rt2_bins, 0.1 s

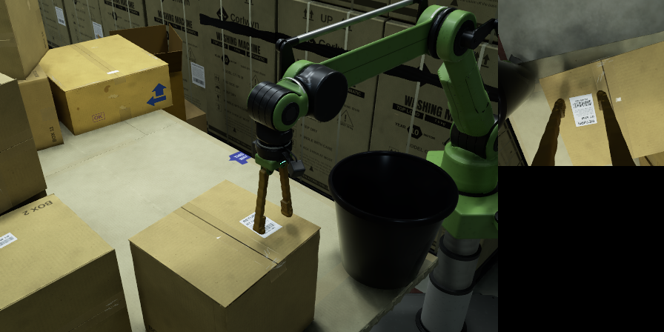R 698 593 1248, 0 1 -100, 71 71 0, 65. Camera 713 1433 1912, 3 -84 -54, -100 -3 -2

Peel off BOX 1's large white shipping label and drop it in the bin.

0 128 128 126 128 128 128 81
